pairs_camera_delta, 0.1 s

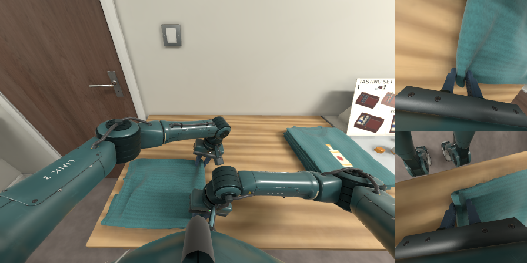R 7 272 458, -28 74 61, -96 -22 -18, 24. L 13 140 613, -30 73 61, -95 -23 -19, 24. Base. Head 0 40. Camera 525, 0 -77 -64

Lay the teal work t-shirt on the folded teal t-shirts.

R: position x=+1 y=+0 z=+0 grip=-4 | L: position x=+1 y=+0 z=+0 rotation rx=+0.0 ry=+0.1 rz=-0.1 grip=-4 | base forward=+0 left=+0 turn_left=+0.0
